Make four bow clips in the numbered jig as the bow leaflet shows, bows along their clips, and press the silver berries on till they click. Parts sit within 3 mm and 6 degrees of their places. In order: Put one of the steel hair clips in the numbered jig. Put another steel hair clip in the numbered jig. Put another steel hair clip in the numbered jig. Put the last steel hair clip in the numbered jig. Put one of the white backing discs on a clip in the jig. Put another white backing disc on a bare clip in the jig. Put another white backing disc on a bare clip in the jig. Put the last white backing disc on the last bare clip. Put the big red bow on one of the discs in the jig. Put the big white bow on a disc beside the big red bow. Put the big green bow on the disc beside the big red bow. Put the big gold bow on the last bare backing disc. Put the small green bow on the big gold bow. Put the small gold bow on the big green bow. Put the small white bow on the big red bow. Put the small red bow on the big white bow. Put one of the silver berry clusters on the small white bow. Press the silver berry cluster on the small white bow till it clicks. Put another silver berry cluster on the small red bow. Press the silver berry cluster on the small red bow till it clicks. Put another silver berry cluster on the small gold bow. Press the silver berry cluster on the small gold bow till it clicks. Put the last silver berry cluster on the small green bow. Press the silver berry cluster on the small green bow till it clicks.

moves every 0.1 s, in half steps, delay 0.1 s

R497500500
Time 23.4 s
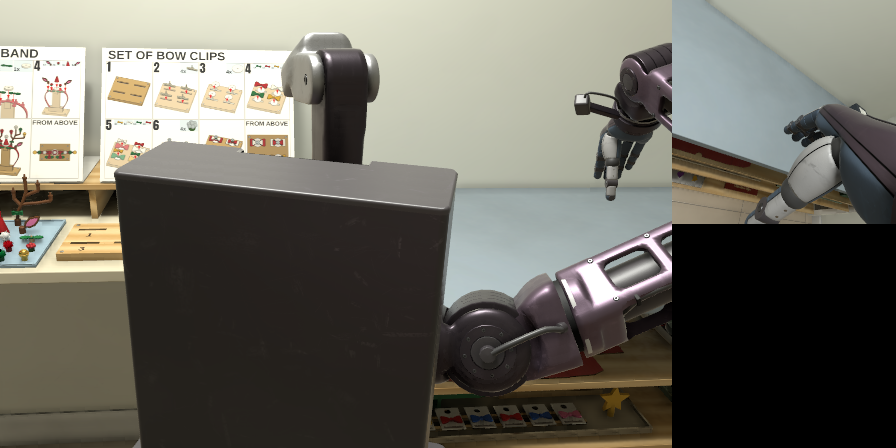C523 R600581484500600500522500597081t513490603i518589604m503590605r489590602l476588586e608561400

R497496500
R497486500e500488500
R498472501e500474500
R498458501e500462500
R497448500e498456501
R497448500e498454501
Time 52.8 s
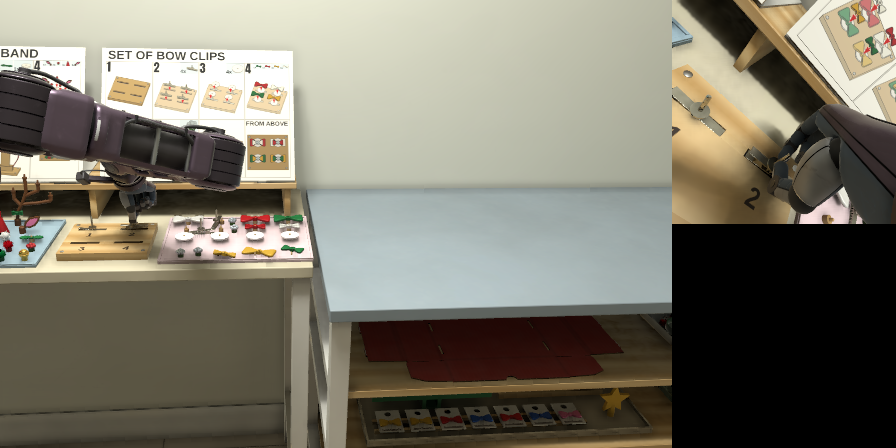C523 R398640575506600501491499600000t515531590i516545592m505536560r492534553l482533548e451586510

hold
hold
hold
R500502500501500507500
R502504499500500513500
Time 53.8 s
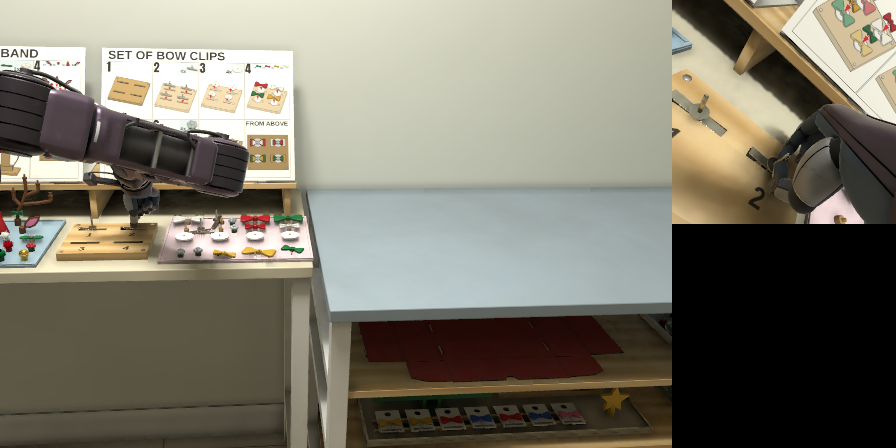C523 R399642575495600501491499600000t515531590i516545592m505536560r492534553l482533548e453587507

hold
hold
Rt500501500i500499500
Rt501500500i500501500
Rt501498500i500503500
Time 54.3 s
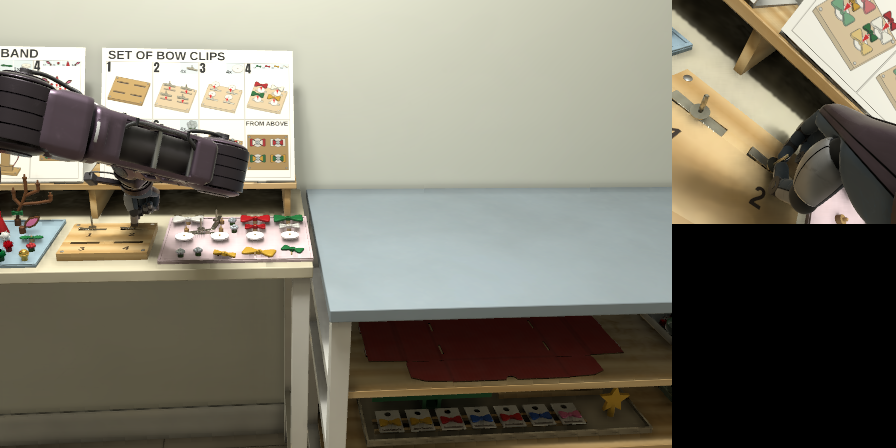C523 R399642575495600501491499600000t514531591i516544592m505536560r492534553l482533548e453587507

Rt501495500i500505500
Rt500494500i499507500m500500501r500500501l500500501
Rt500497500
Rm500500502r500500502l500500501
Rt500501500l500500501
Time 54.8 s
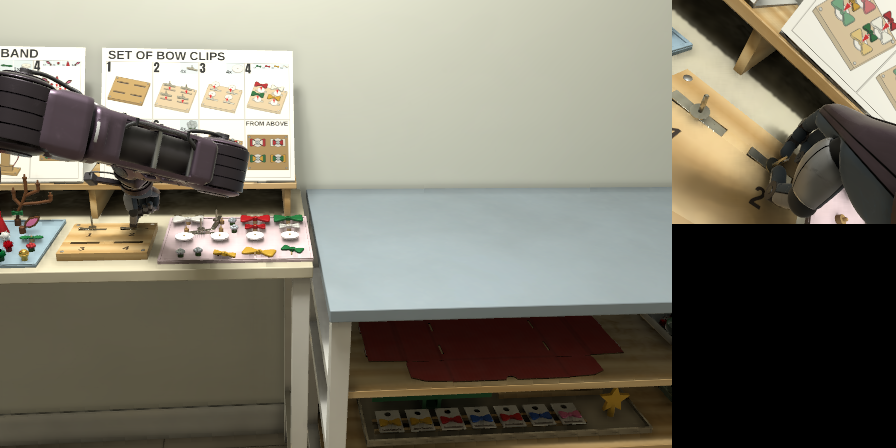C523 R399642575495600501491499600006t515526591i515552592m505536561r492534555l482533549e453587507

hold
hold
R522496508500506500500
R548492517499512498500
R577486525500522497500e518476490
R595484531499530496500t500499500
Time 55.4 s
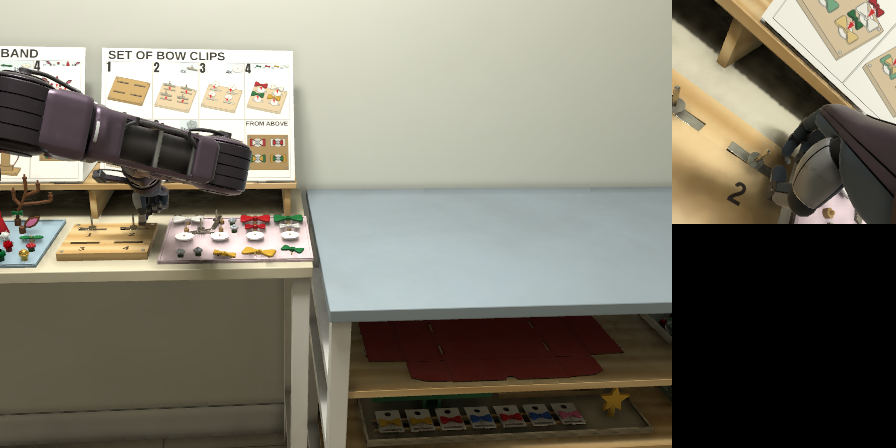C523 R407640578496600501498499600005t515527591i515552592m505536562r492534555l482533550e455585506

R603482534499536496500
R605482536499538496500
R599480532499536496500
R588484528499530496500
R569488521499520496500
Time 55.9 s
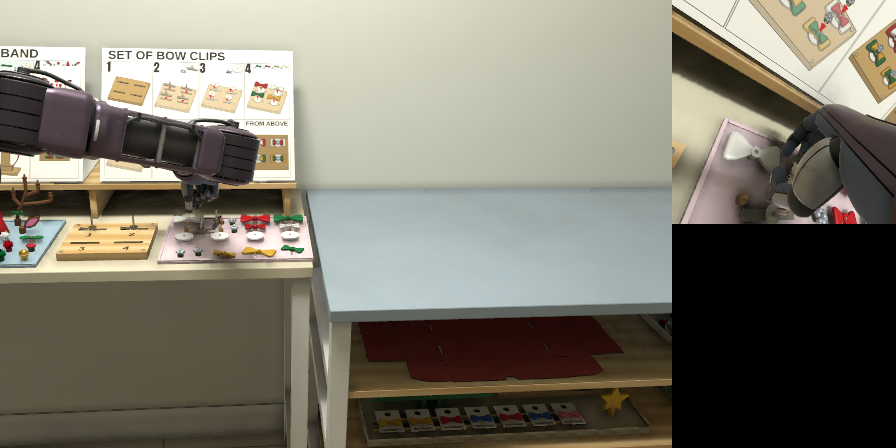C523 R432636587499600500527500596006t515526591i515552592m505536562r492534555l482533550e458581505

R550490516500514497500
R526492510
R508496504
hold
hold
R497514500
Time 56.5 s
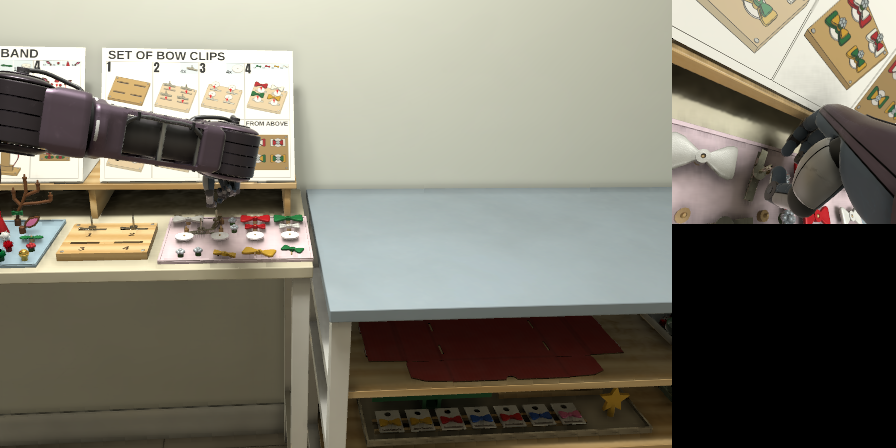C523 R439635589500600500533500594006t515526591i515552592m505536562r492534555l482533550e458580505

R497528500
R497532500
R499526498e497506503
R497518497
R497512500
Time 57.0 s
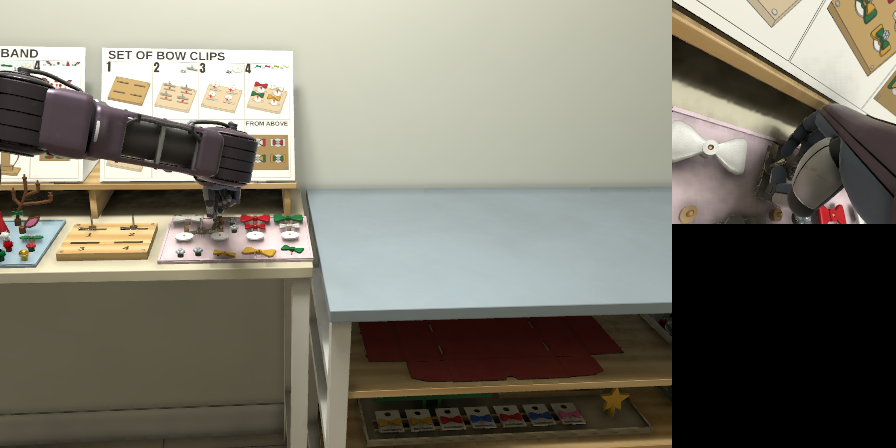C523 R439642589500600500533500594006t515526591i515552592m505536562r492534555l482533550e457582506

R497506500
hold
hold
Rt500505500i501494500
hold
Ri501494500
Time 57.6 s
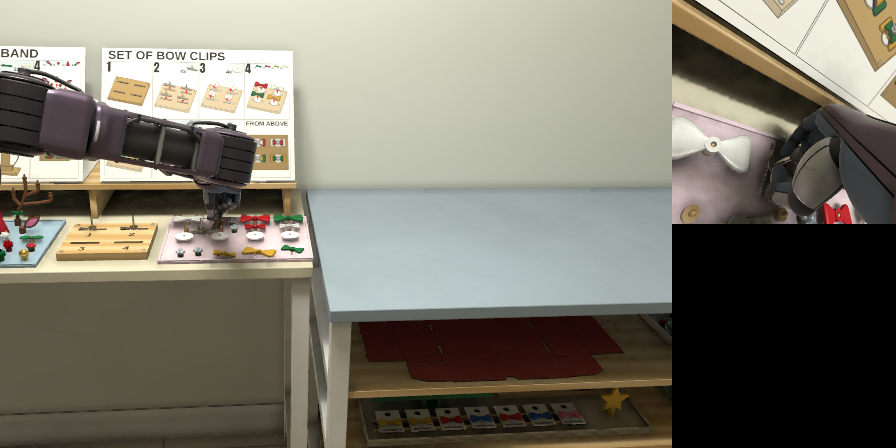C523 R439643589500600500533500594001t515529591i516548592m505536562r492534555l482533550e456583506

Rt500503500i501494499
Rt500503500
Rt500498499i500499499
R497496500t500499499i500499499m500500499r500500499
R497484500t500500499l500500499
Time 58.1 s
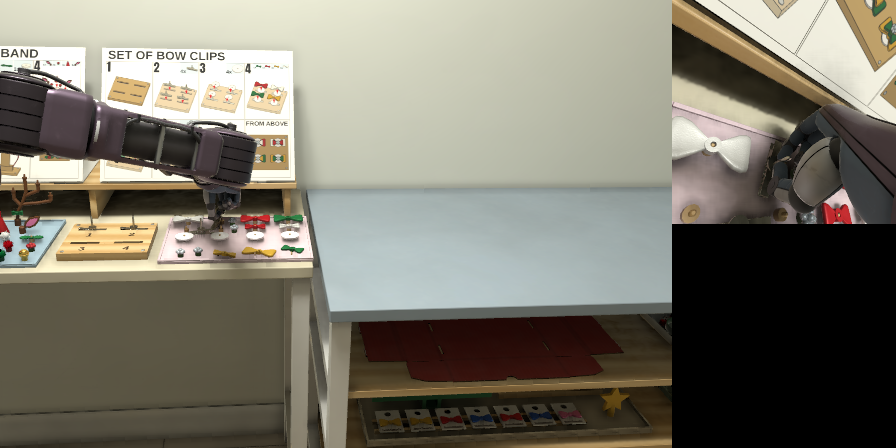C523 R439643589500600500533500594000t514529590i516544592m505536562r492534555l482533550e456583506

R497470500t500502499m500500498r500500498
R499462498
R497464497i500499500
R499476498
hold
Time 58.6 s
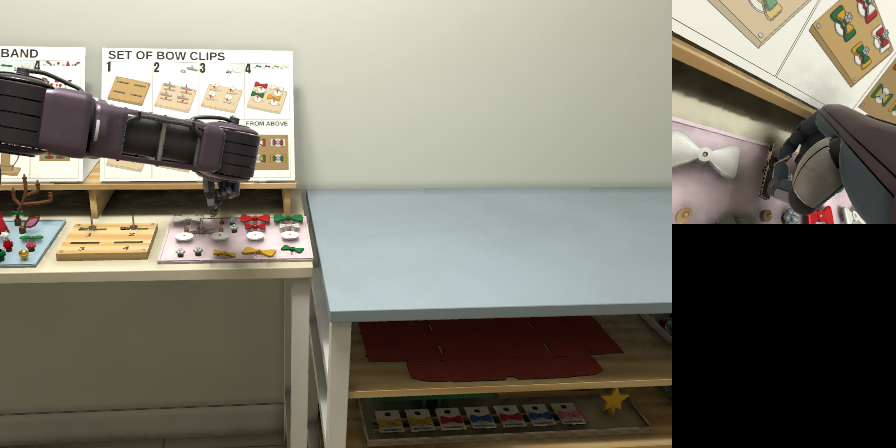C523 R439635589500600500533500594000t514530590i516544592m505536560r492534553l482533549e458579505

hold
hold
R494484477r500501500
R486472455500498500500i500498499
R470470445501484502500
R454482450501470504500
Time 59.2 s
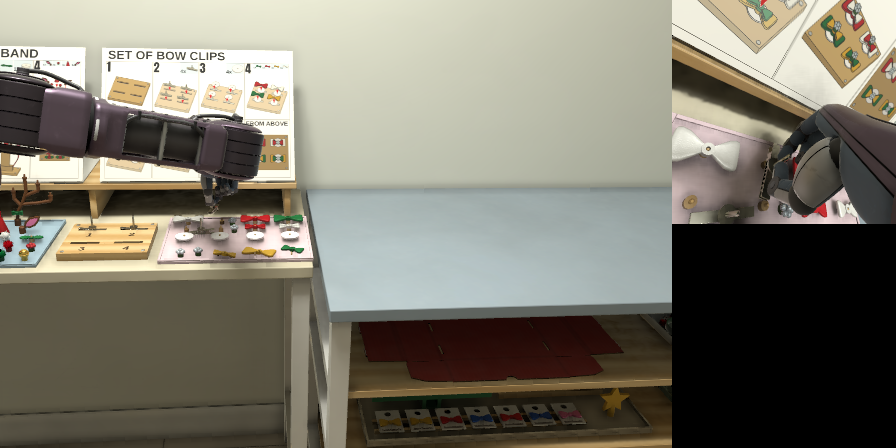C523 R438632584500600500532500595000t514530590i516544592m506536560r492534553l482533549e461578500

R444494460502460506500
R443502472502458506500e512492480
R447504476502458506500
R449504479502458506500
R452504480504458507500
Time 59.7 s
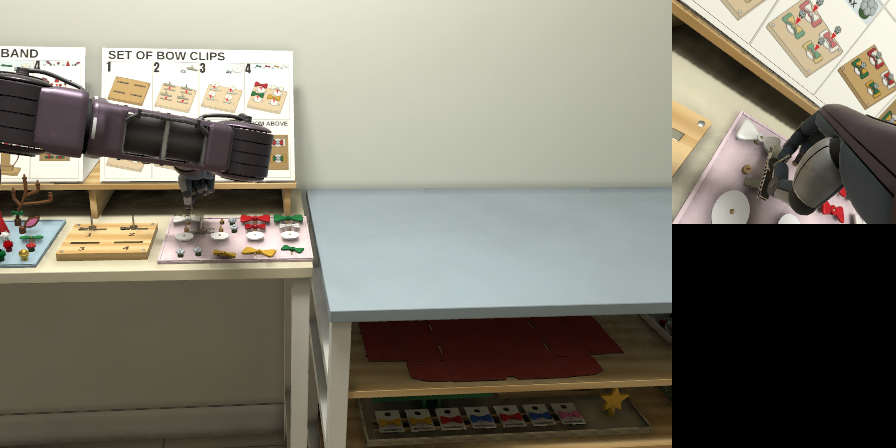C523 R425631575496600502499498600000t514530590i516544592m506536560r492534553l482533549e464577496

R454504481504458507500
R455504483502458506500
R456502484502458506500
R456504484501458507500
R458502483502458506500
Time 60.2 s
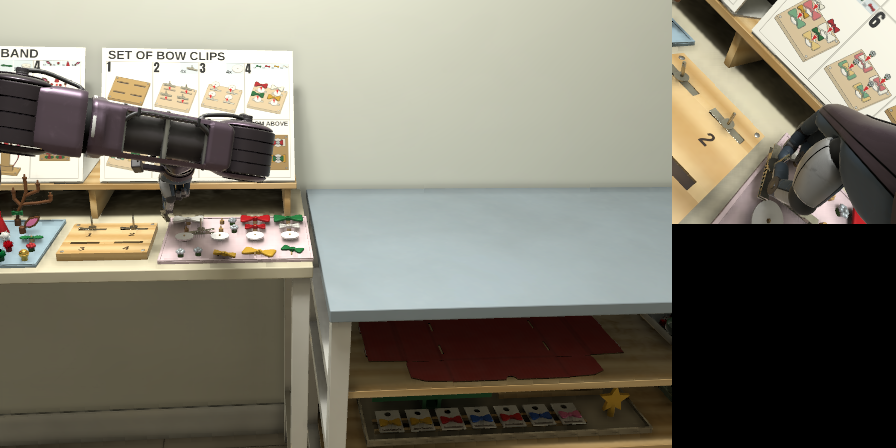C523 R414632571490599502464495593000t514530590i516544592m506536560r492534553l482533549e464576496

R458504483502458506500
R458504483504460507500
R458504483504458507500
R456504482502458506500
R455504483502458506500
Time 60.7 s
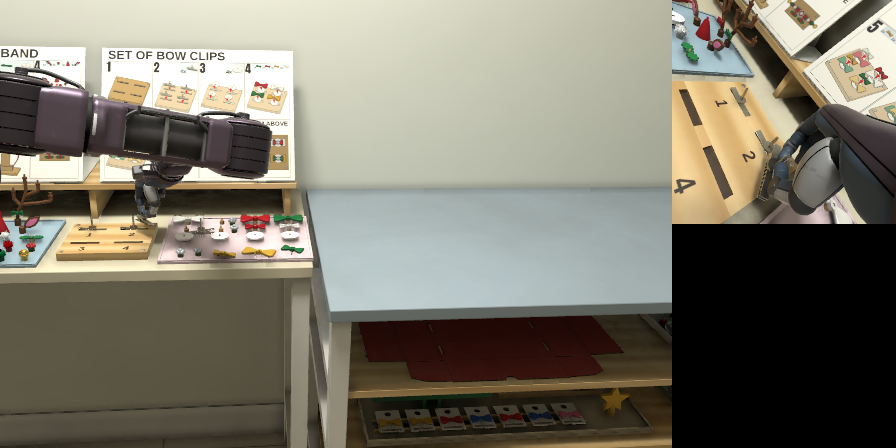C523 R404633567484599499434490574000t514530590i516544592m506536560r492534553l482533549e463577499

R455504483502458506500
R455504483502458506500
R454504481502458506500
R451504481502458506500e479516525
R448504481504458505500e478514526
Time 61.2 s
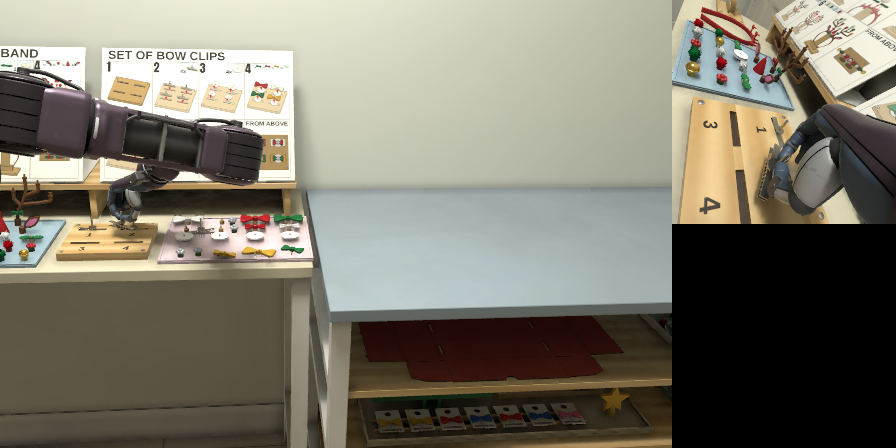C523 R393635562480598495413485546000t514530590i516544592m506536560r492534553l482533549e458582504

R444504479504460505500e475518526
R443506477502460506500e472518529
R448508481502468506500
R459510485501476504500
R474508490501488502500
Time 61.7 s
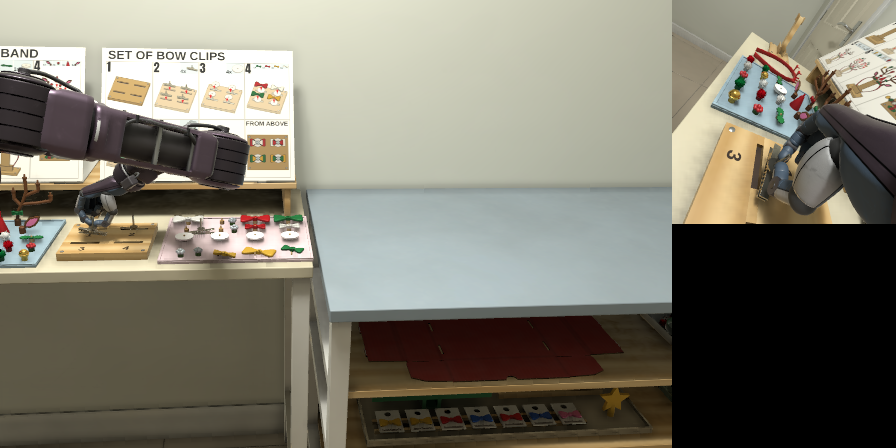C523 R380636557478597491403480516000t514530590i516544592m506536560r492534553l482533549e451586510

hold
hold
R500500500500500500500
hold
hold
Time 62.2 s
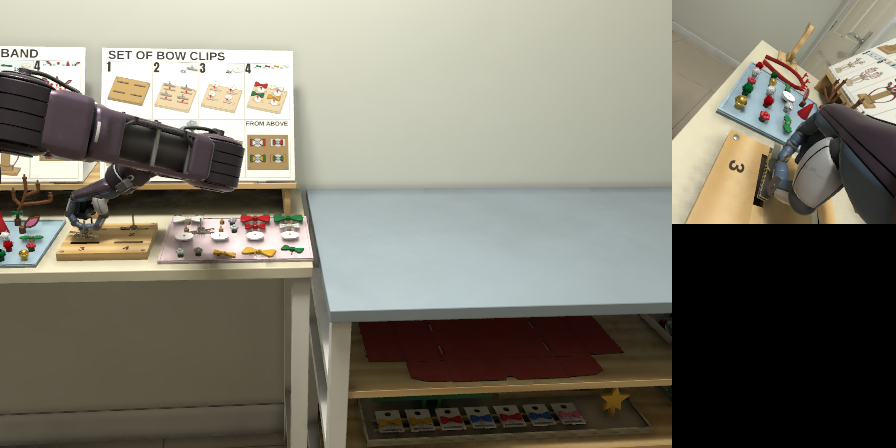C523 R378637557478597490403479512000t514530590i516544592m506536560r492534553l482533549e451586511

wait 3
R499502498498494501500
R497506497498488501500
R497510497498490501500
R499508498
R498506501
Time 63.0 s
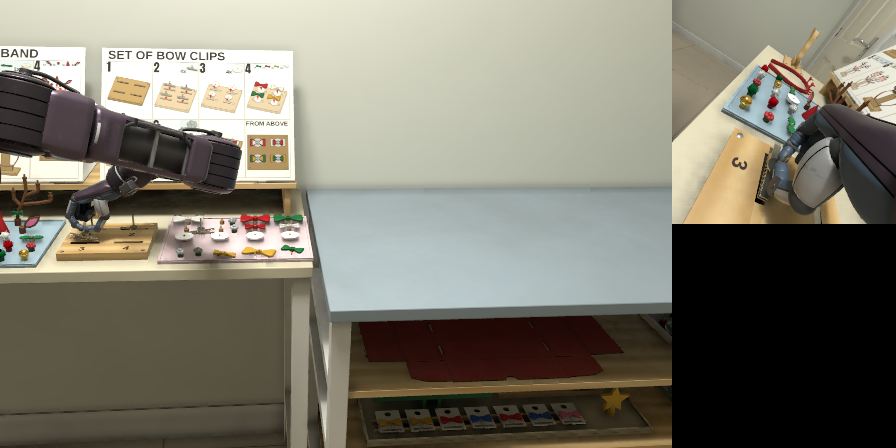C523 R378639556478597488403479507000t514530590i516544592m506536560r492534553l482533549e449588512

R498504501
R498504501
R500502500
hold
hold
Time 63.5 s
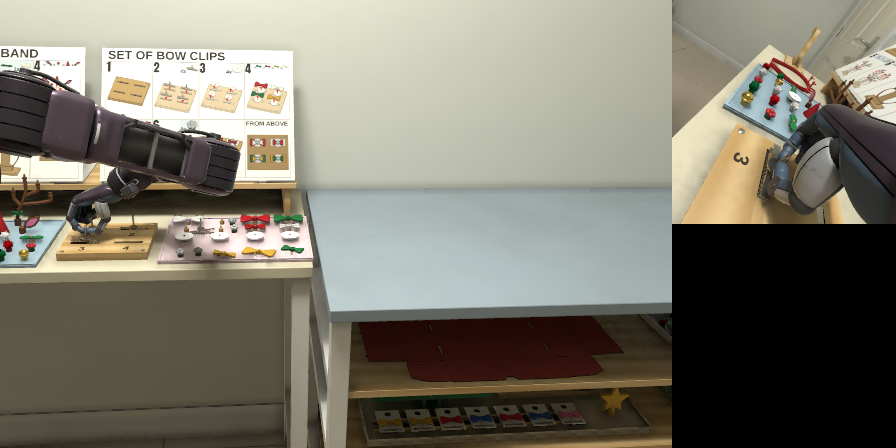C523 R378640557478597488403479507000t514530590i516544592m506536560r492534553l482533549e449588512

R499504498501500494500
R496506498501500489500
R493506498501500486500
R494504499501500486500
R496504498
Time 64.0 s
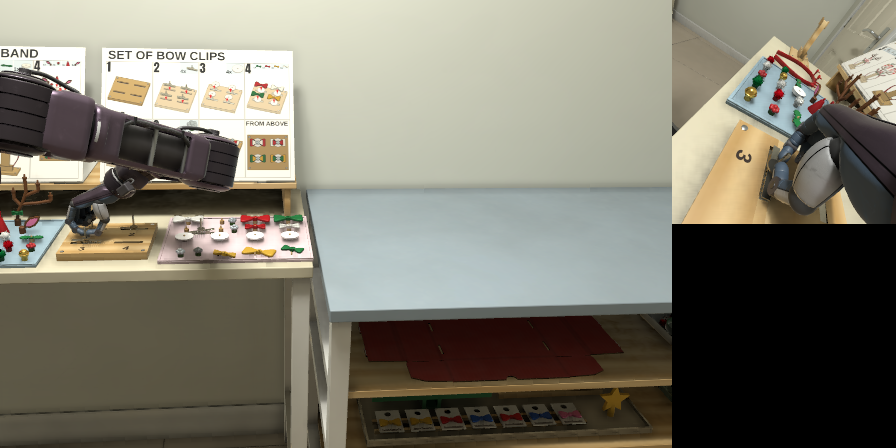C523 R378641556486598489401486507000t514530590i516544592m506536560r492534553l482533549e448587513

hold
hold
hold
hold
hold
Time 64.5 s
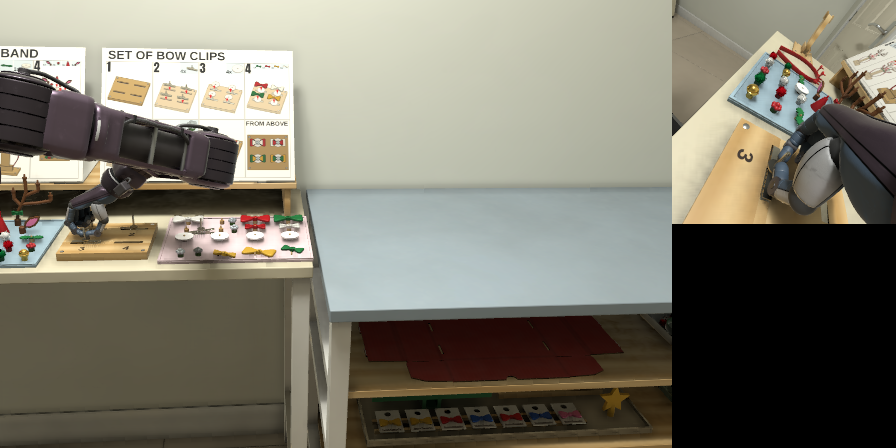C523 R378641556487598489401488507000t514530590i516544592m506536560r492534553l482533549e448586514

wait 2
Rt500501500i500499499
Rt499500500i500499500
Rt500498500i500502500
Rt500495500i499504500
Rt501493501i499509499m500500501
R497500500t500497500i499507500r500500501l500500501
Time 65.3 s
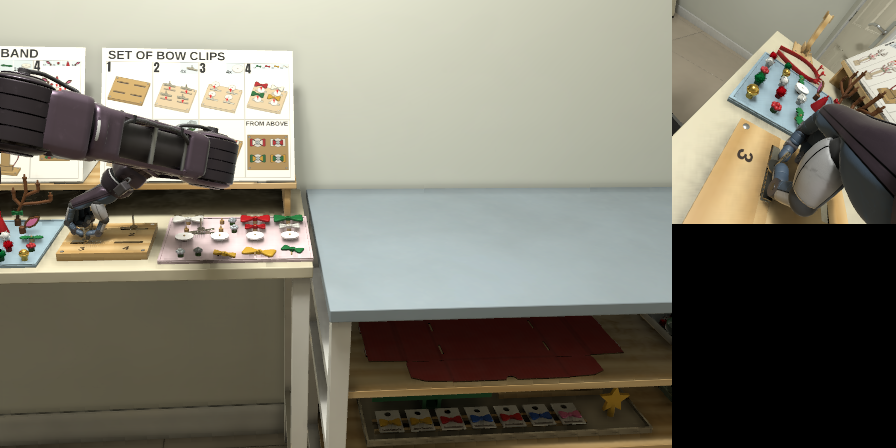C523 R378641556487598489401488507002t514527590i515546592m506536560r492534553l482533549e448586514

Rt500501500m500500502
Rt500502500r500500501
Rr500500501
hold
hold
R499480498500502497500
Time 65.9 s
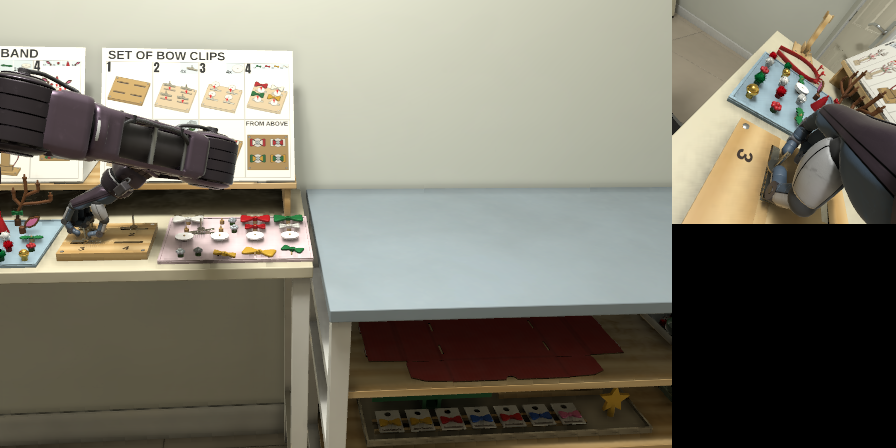C523 R378641556487598489401488507005t514526591i515552592m506536562r492534555l482533550e448586514

R499464498500506497500
R499464498501518494500
R499480498502530493500
R499488498502538493500e521470491
R499492498502540493500e520472489
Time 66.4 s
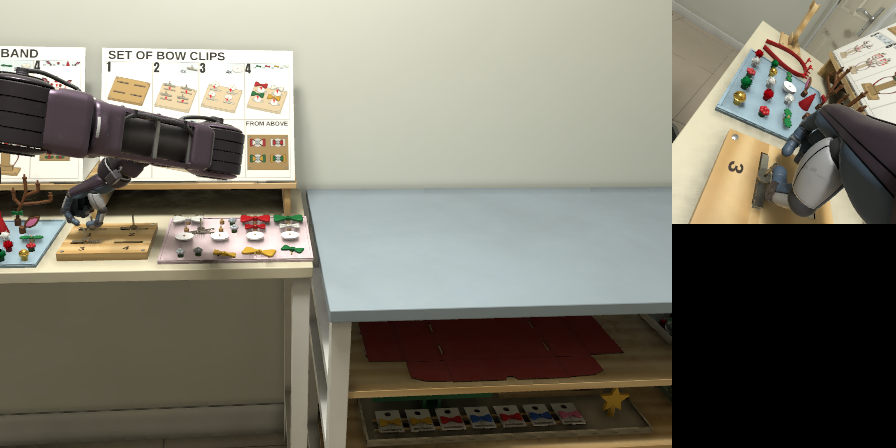C523 R378635556490599492403492525005t514526591i515552592m506536562r492534555l482533550e452581512

R499492498502540493500
R497492497502538493500
R497492497501538492500
R496492498502538490500
R497492500502540490500
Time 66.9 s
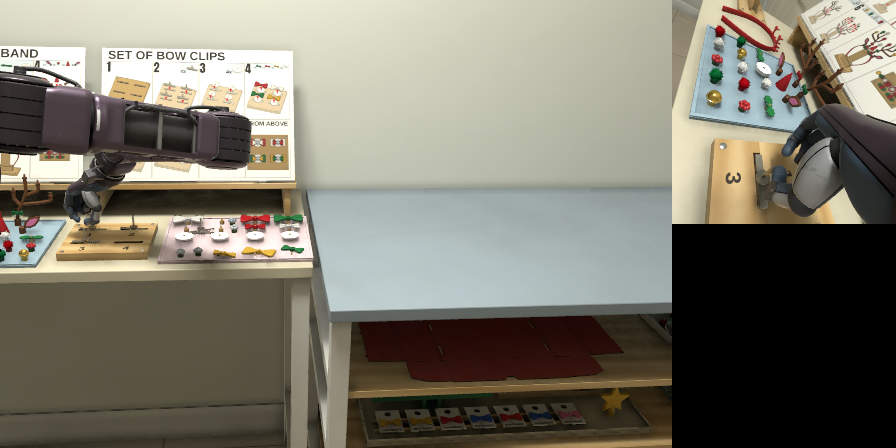C523 R378634556495600496416498555005t514526591i515552592m506536562r492534555l482533550e455577511

R499492498502540493500
R499492498502540493500
R499494498502538493500
R500500500502530493500
R502508499502522496500
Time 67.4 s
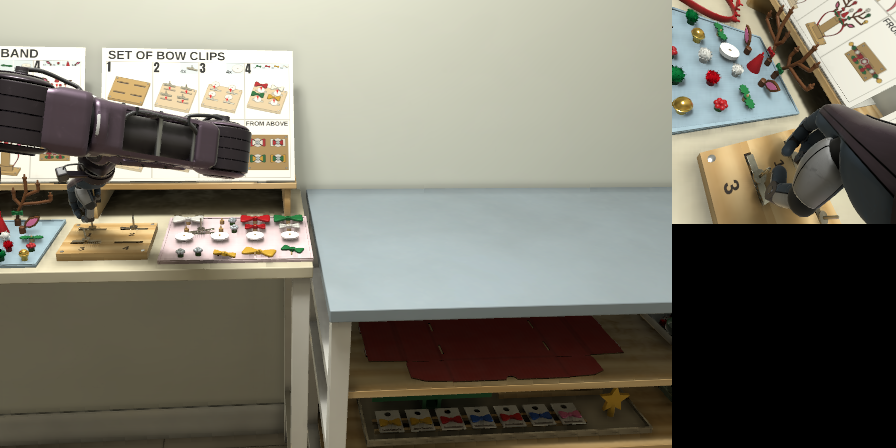C523 R379632556499600499437501578005t514526591i515552592m506536562r492534555l482533550e454581510

R502508499502512496500
hold
hold
hold
R499516498
R502528499500500503500
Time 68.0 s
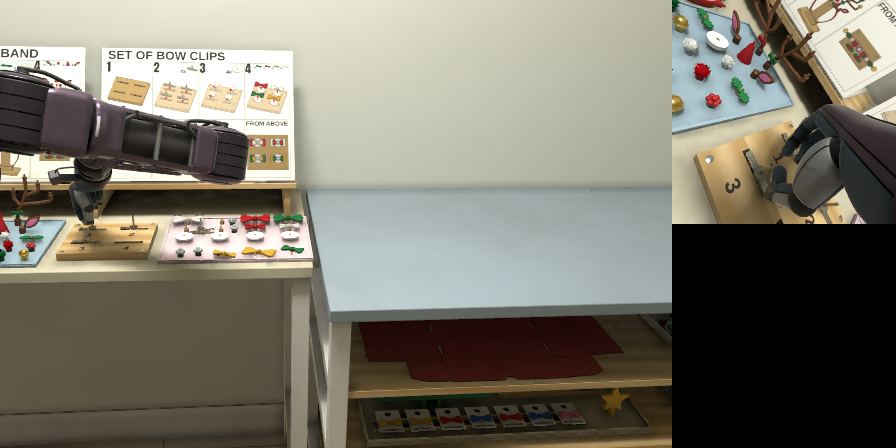C523 R379633556501600500442501581005t514526591i515552592m506536562r492534555l482533550e453583509

R502534499
R500526500501500502500
R497520500e497506500
R497514500
hold
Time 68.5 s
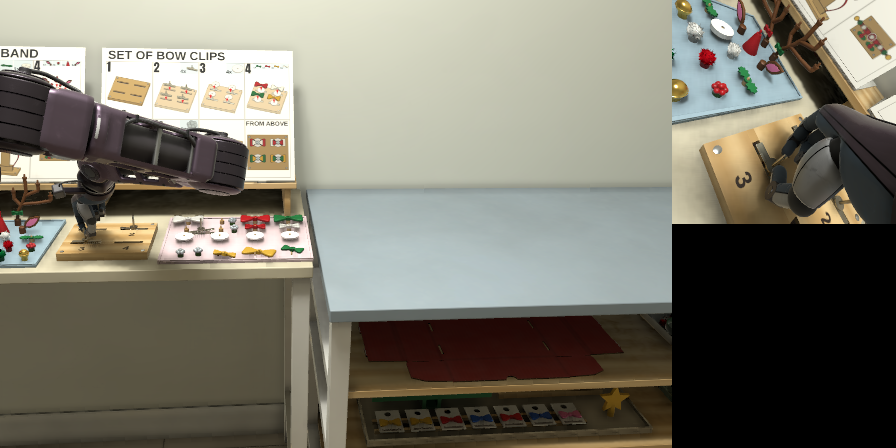C523 R379640556500600500442500581005t514526591i515552592m506536562r492534555l482533550e453586508

hold
hold
Rt500504500i501495500
hold
Rt500504500i500495500
Rt500503500i500495500
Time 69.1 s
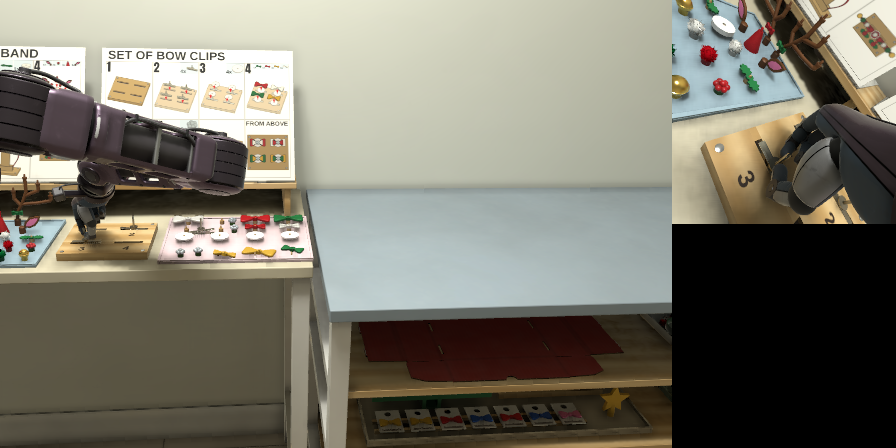C523 R380641556500600500442500581000t514529591i516548592m506536562r492534555l482533550e453587508

Rt500503500i500495500
Rt500503500
Rt500500499i500499499
Rm500500499r500500499
Ri500499499l501500499
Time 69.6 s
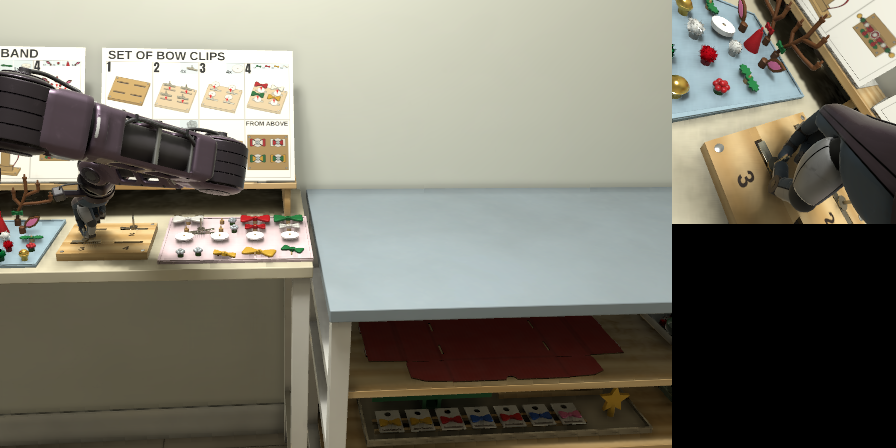C523 R380641556500600500442500581000t514531591i516545592m506536562r492534555l482533550e453587508

R497486500t500502499i500498499m500500498
R499472498r500500499
R499462498l500500499
R499464498
R498476501
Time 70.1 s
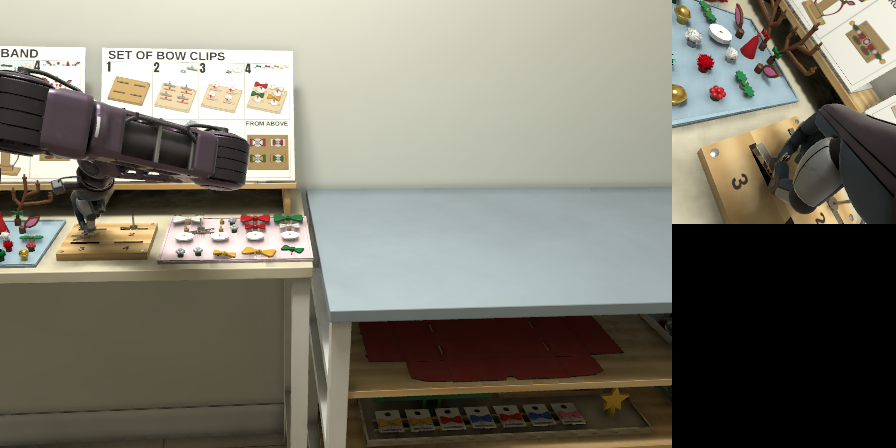C523 R380636556500600500442500581000t514531590i516544592m506536560r492534554l482533548e454583508

Rt501501500
R497498500
hold
hold
R496506501496508501500
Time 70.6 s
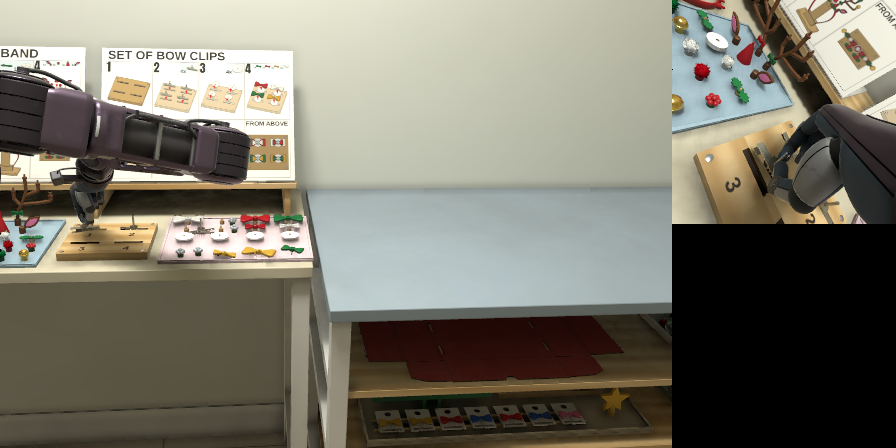C523 R380633556500600500442500581000t515531590i516544592m506536560r492534553l482533548e454583509

R494514502493516501500
R491520502492518499500
R493518501494514499500
hold
R497504500
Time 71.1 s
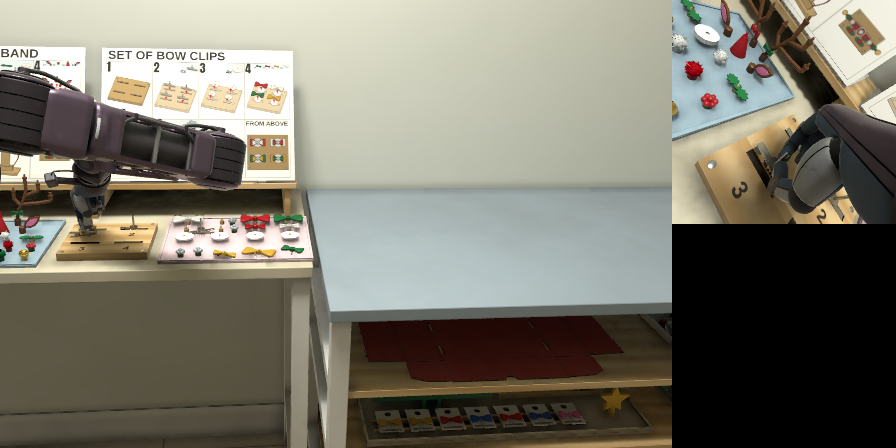C523 R379637556499600495451504587000t515531590i516544592m506536560r492534553l482533548e452586510

hold
hold
hold
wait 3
R502506499494488505500
R502512499490478510500
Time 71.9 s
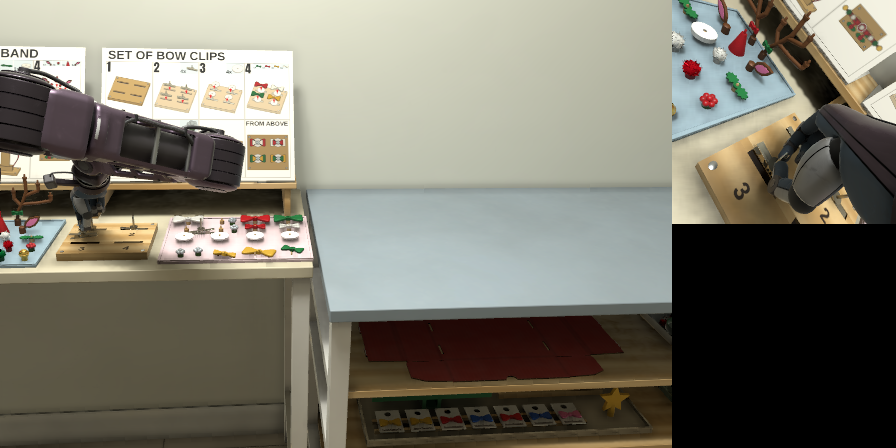C523 R378638556498600493449505586000t515531590i516544592m506536560r492534553l482533548e452586510

R503512500492482509500
R501508502
R498504501
R496504501
hold
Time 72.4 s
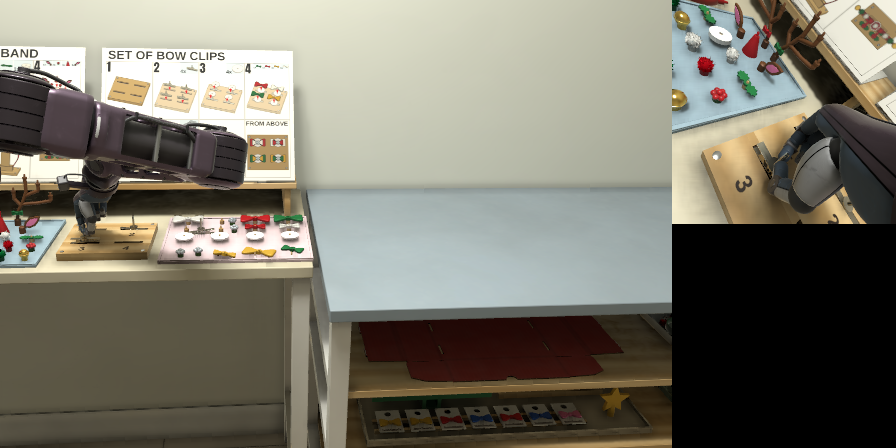C523 R379640556495599490442505581000t515531590i516544592m506536560r492534553l482533548e452585509

R494502499
hold
R497502500
hold
hold
